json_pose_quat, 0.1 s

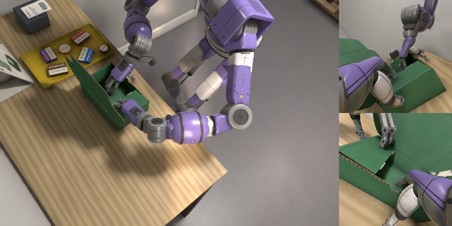R 450 38 18, -2 0 -100, 97 23 -2, 96, tips 16 -12 123, 21 104 125, 4 107 125, -12 107 122. L 495 195 77, 11 -39 -91, -25 88 -41, 46, tips 15 -17 124, 21 -77 125, 4 -78 126, -13 -78 122. Base. Camera 758 765 1201, -32 -39 -87, -88 45 13
{"right": {"position": [0.450, 0.038, 0.018], "rotation": [0.008, -0.622, -0.783, 0.009], "gripper": 0.096, "thumb": [0.016, -0.012, 0.123], "index": [0.021, 0.104, 0.125], "middle": [0.004, 0.107, 0.125], "ring": [-0.012, 0.107, 0.122]}, "left": {"position": [0.495, 0.195, 0.077], "rotation": [0.027, -0.134, 0.969, -0.206], "gripper": 0.046, "thumb": [0.015, -0.017, 0.124], "index": [0.021, -0.077, 0.125], "middle": [0.004, -0.078, 0.126], "ring": [-0.013, -0.078, 0.122]}, "base": [0.000, 0.000, 0.000]}

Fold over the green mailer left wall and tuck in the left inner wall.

{"right": {"position": [0.447, 0.037, 0.009], "rotation": [0.023, -0.620, -0.784, 0.026], "thumb": [0.015, -0.012, 0.123], "index": [0.021, 0.106, 0.124], "middle": [0.006, 0.101, 0.127]}, "left": {"position": [0.494, 0.194, 0.072], "rotation": [0.022, -0.135, 0.974, -0.180], "gripper": 0.043, "thumb": [0.015, -0.019, 0.124], "index": [0.021, -0.076, 0.125], "middle": [0.004, -0.076, 0.126], "ring": [-0.013, -0.076, 0.122]}}
